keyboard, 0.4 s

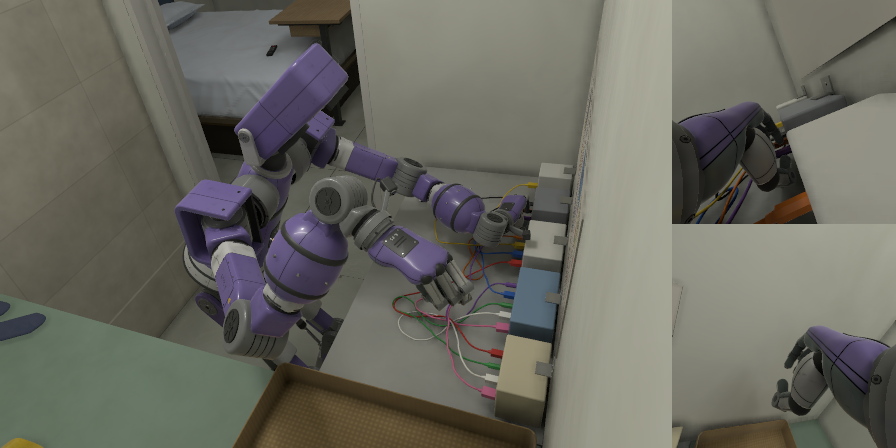R 84 568 504, 40 89 -23, 55 -43 -72, 10, tips 17 29 107, 18 65 108, 7 43 74, -10 41 66. L 399 970 1145, 47 81 36, -33 53 -78, 11, tips 17 -29 106, 18 -65 108, 7 -44 74, -10 -40 66. Base. Camera 1015, -9 62 78, 99 15 0

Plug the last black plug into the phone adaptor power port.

L> a16 r26 s9 e2
